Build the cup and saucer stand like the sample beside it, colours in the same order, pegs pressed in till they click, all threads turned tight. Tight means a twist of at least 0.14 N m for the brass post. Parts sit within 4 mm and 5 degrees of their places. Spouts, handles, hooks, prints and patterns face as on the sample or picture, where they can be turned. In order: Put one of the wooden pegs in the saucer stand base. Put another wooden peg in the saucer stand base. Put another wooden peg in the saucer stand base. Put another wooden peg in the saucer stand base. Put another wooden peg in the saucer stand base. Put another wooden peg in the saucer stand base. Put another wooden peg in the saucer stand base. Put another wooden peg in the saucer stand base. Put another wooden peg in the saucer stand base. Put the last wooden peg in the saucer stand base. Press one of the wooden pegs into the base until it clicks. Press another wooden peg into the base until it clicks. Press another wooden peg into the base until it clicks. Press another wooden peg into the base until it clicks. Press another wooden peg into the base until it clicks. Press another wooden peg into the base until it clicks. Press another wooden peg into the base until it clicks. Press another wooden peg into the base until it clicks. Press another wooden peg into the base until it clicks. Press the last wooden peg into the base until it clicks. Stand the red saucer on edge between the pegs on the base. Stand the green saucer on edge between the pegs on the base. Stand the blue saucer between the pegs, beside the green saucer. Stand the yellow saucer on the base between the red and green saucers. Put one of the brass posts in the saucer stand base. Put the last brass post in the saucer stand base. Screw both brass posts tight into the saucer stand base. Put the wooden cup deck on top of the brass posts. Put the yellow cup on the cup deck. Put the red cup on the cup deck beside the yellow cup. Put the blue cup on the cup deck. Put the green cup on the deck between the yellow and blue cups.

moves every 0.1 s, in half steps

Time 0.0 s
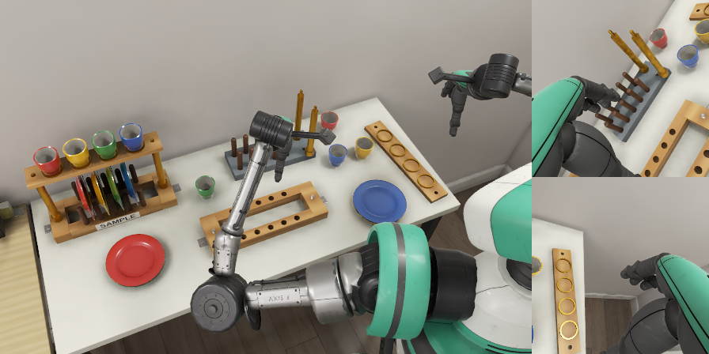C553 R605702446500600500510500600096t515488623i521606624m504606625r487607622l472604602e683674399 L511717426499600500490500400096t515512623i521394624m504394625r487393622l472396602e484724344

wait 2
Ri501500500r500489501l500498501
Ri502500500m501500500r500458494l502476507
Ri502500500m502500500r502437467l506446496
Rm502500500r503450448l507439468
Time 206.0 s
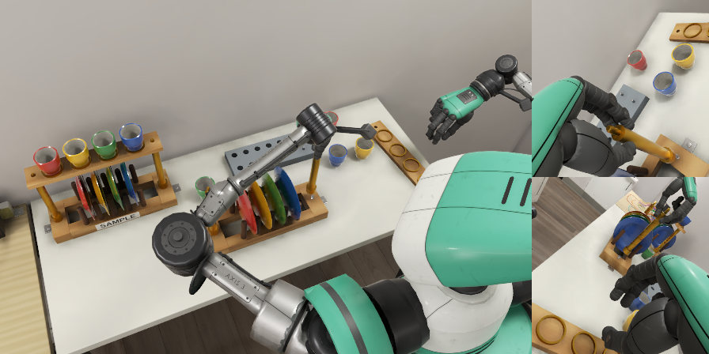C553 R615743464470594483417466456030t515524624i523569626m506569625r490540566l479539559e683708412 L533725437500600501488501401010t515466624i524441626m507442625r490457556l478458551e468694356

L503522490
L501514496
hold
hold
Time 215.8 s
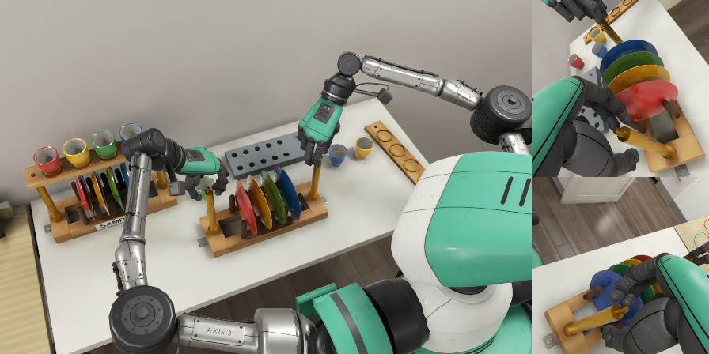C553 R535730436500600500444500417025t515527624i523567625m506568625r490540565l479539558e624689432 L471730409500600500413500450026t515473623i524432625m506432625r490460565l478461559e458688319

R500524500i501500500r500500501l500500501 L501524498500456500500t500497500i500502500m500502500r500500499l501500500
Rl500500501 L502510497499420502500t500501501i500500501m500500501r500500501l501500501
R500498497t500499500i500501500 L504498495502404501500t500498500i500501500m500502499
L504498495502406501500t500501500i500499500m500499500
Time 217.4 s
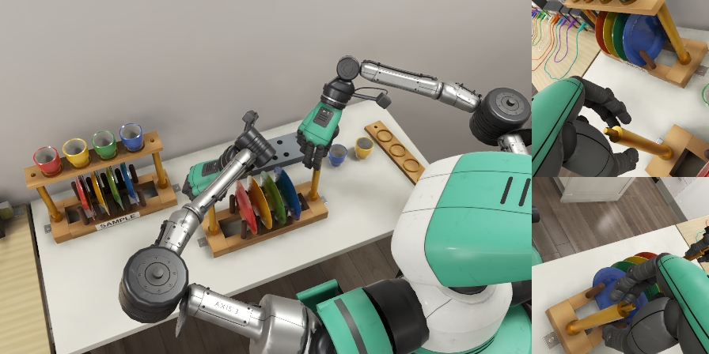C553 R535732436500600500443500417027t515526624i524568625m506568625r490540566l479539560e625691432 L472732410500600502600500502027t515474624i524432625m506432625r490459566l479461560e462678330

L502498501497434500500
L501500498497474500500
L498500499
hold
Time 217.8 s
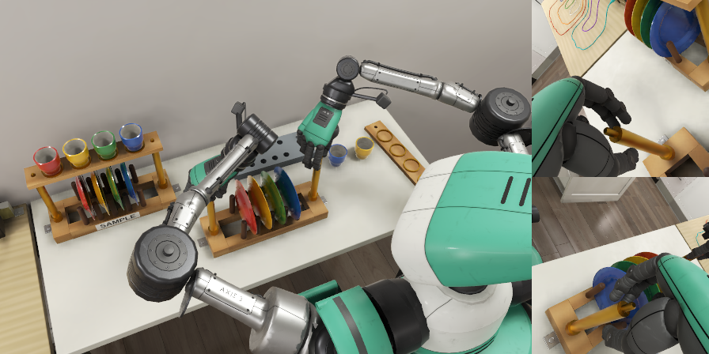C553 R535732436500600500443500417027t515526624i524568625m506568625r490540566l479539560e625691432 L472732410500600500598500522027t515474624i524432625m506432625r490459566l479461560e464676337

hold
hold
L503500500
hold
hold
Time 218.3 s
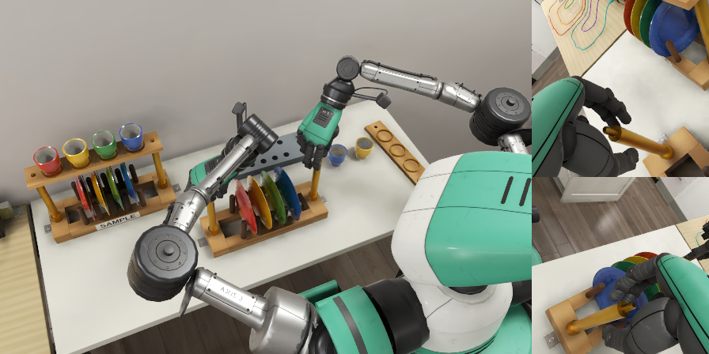C553 R535732436500600500443500418027t515526624i524568625m506568625r490540566l479539560e625691432 L473732410500600500598500522027t515474624i524432625m506432625r490459566l479461560e464676337

hold
Rt500505500i500495500m500495500 Lt500496500i500505500m500504500
hold
Ri500495500m500495500 Li500505500m500504500
Rt500504500i500495500m500495500 Lt500497500i500505500m500504500
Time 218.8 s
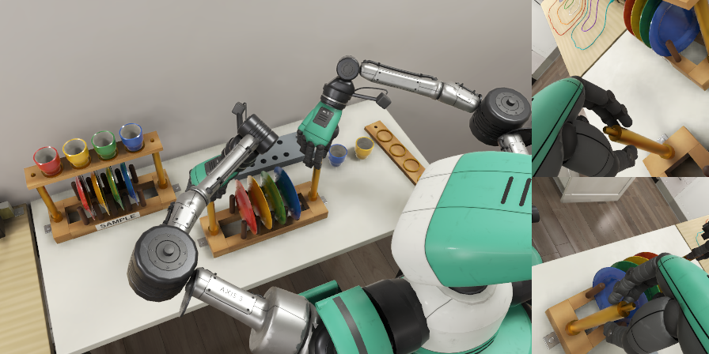C553 R535732436500600500443500418019t515530624i524564626m506564625r490540566l479539560e625691432 L473732410500600500598500522020t515471624i524436625m506435625r490459566l479461560e464676337

Ri500494500m500495500 Lt500497500i500505500m500504500
Rt500504500i500499500m500501500 Lt500497500i500505500m500504500
Rt500504500m500501499 Lt500497500i500502500m500505500
Rt500502500 Lt500497500i500500499m500500501
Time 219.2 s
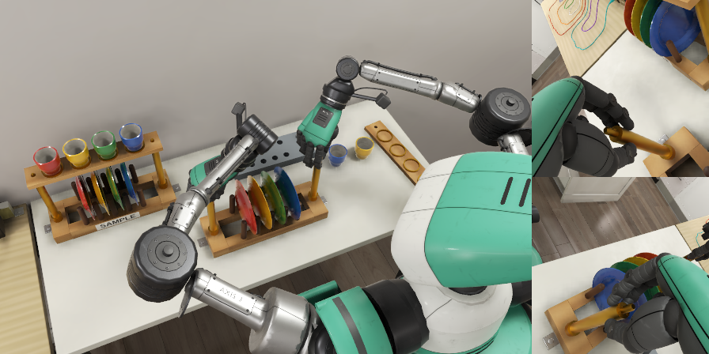C553 R535732435500600500444500417013t515534624i524562626m506563625r490540566l479539560e625691432 L473732409500600500598500522013t515468624i524441626m506440625r490459566l479461560e464676337

Rt500502499i499494499m500495499r500500499 Li499503499m500501499
Rt500506498i499491498m500493499r500500497l501500497 Lt500494498i499506498m500503498r500500498l500500498
Rm500493498 Lt500493497m500505497r500500497
Rt501508498r500500497 Lt500492498i499507499m499506498l501500497
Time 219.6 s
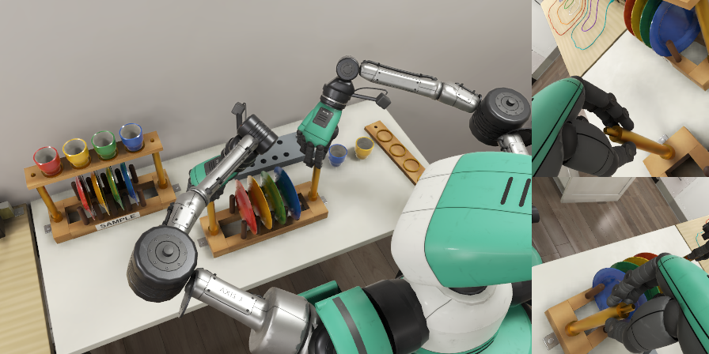C553 R535732435500600500444500417011t515534624i524560626m507561626r490540564l479539558e625691432 L473732409500600500598500522011t515467624i524441625m507440625r490459565l479461559e464676337

R502500501500524500500t501510497i498493498m499494498r500500497l501500497 L502500501500524500500r500500497
R503500502500564500500t501511496i498492497r500500497e563484500 L503500500500568500500t501492498i499506498r500500497l501500497
R504500501502594501500r500500497 L502500497501600498500t501491497m500505498
R503500500502604501500m500494497r500500497l500500498e581454487 L501500496501612498500t501490497i499506498r500500497l500500498e473542394
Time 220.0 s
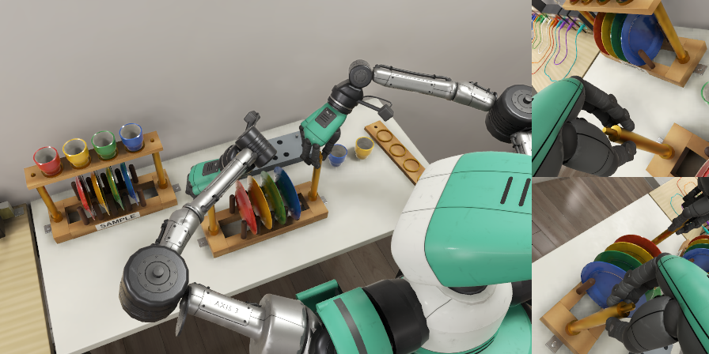C553 R535732435501600500422500437009t515536624i524560626m506560626r491540561l480539555e635688432 L473732409500600500600500491010t516466624i524442626m505441625r490460561l480461555e461679327

R501498498499598502500l500500498 L500500497501612498500t500490496i498508497m500506497l500500498
R503498500499590502500 L501500498501612498500t499490497r499500497l500500498
R503498500500582503500r499501498l500501499e521436476 L501498498501608498500m500506498l500499498
R501498498502578501500 L500498497501604498500r500499498
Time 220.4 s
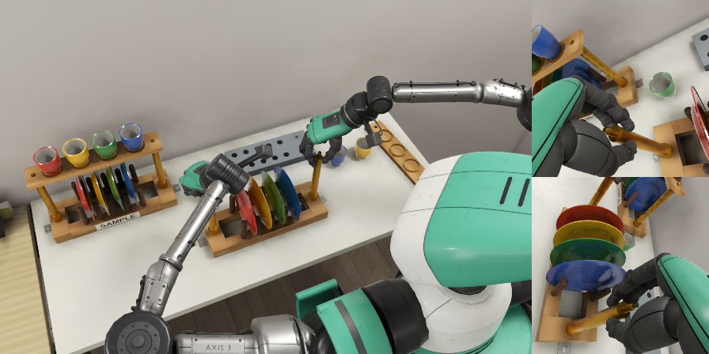C553 R535732435500600500400500507009t515535624i524559626m506560625r490540558l479539553e644676428 L472732409500600499555499416009t516466624i524442626m505441625r490460558l479460553e458690308

R501498498500576500500 L498498499503598500500
R501498498500576500500r500501499l500501499e474434472 L500498500503592500500t499490497l500499499
R501498498500582500500 L500498500501590498500r499499499
R500498497500592500500 L498498499500588497500
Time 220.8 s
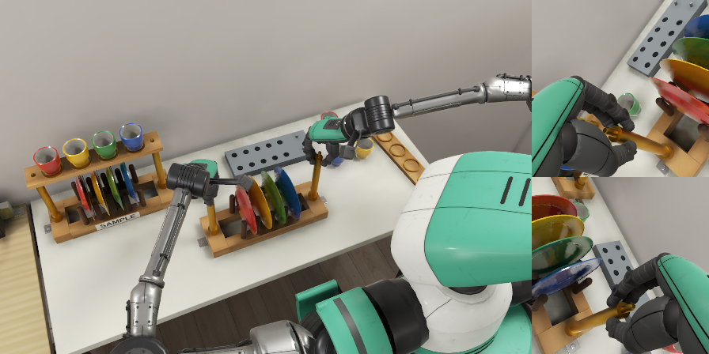C553 R535732435500600500419500558009t515535624i524559626m506560625r490541557l478541551e639663422 L472732409499600499490499400009t516466624i524442625m506441625r490459557l478459551e458694302

R498498499499600502500t502510497r500502499l500501499e425450470 L497496500501592498500e497484530
R498498499499604502500 L497496500501596498500t498489497r500498499l500499500
R498498499500608500500 L497496500501602498500
R498498499500610500500e402502483 L498496503501608498500e501472587
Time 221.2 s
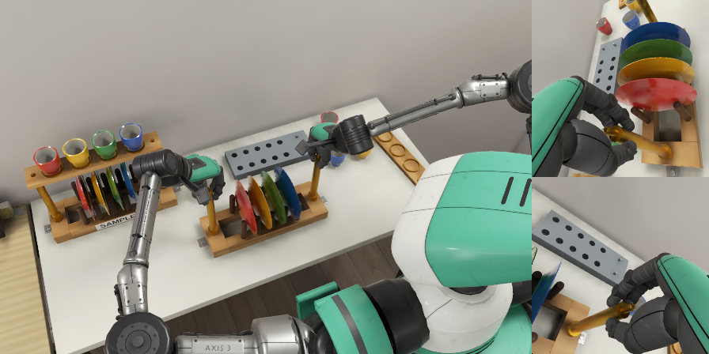C553 R535732435500600500480500598010t515535624i524559625m506560625r490543556l478542551e622655417 L472732409500600499429499429009t516466624i524442626m506441625r490457556l478458551e458690312

R498498499500608500500 L498496503501612498500
R498498499498608499500 L498496503502614501500
R498498499498608499500 L499496504502614501500e521486610
R497498500500608500500e427556499 L499496504500614500500
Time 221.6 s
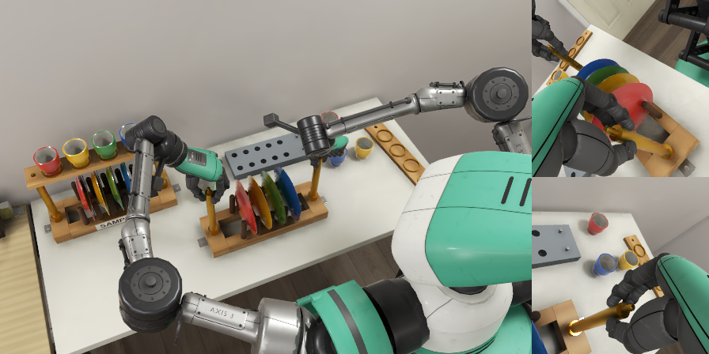C553 R535732435500600500555500584010t514535624i524559625m506560625r490543556l478542551e603659413 L472732409500600501400500502009t516465624i524441626m506441625r490457556l478458551e460686332

R500498500500584500500e452562513 L499496504500588500500
R501498498498542499500 L500496503499546502500t497491496
R501498498500512500500
Rt504510497 L500496500499502502500
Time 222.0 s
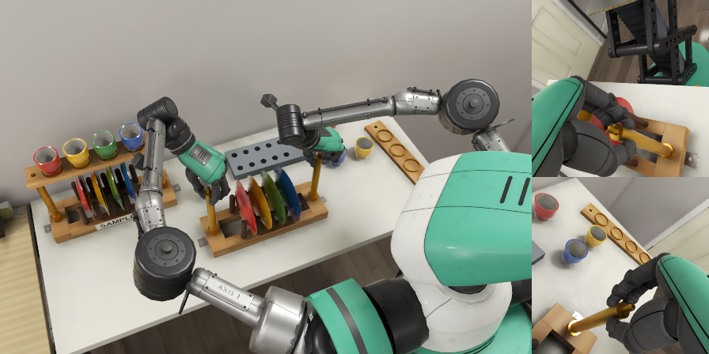C553 R534732435500600500582500557010t514535624i524559626m506560625r490543556l478542551e596668415 L472732410500600501409500542009t516465624i525440626m506441625r490457556l478458551e463685342

hold
hold
R501498498500484500500t501505499i499496499m500497499e513504510 L499496502499484502500t499496499i499505499m500503499
R501498498500464500500t499500500i500500501m500501500 L500496500499464502500t500500501i500501500m500501500
